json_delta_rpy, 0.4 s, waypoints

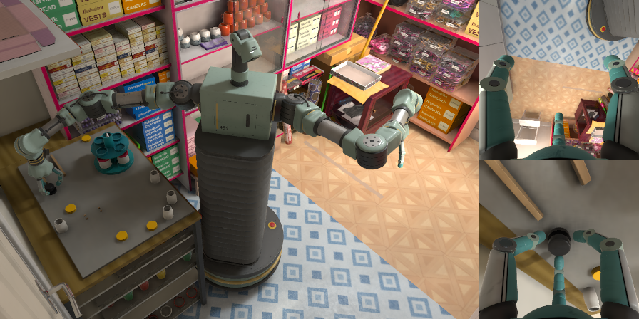R 332 -744 45, 0 0 -100, 27 96 0, 50, tips 0 -33 146, 29 16 146, -29 16 146. L 49 606 245, 0 0 -100, 0 -100 0, 142, tips 0 82 147, 71 -41 147, -71 -41 147. Base. Camera 1243 195 1270, -70 -11 -70, -17 98 3

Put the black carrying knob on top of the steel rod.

{"right": {"position": {"x": 0.2, "y": 0.0, "z": 0.1}, "grip": 0.13, "thumb": {"thumb_x": 0.0, "thumb_y": 9.6, "thumb_z": -0.9}, "index": {"index_x": -10.0, "index_y": -5.0, "index_z": 0.0}, "middle": {"middle_x": 10.0, "middle_y": -5.9, "middle_z": -1.8}}, "left": {"position": {"x": 0.1, "y": -0.2, "z": 0.1}}, "base": {"forward": 0.1, "left": -0.1, "turn_left": 0.0}}
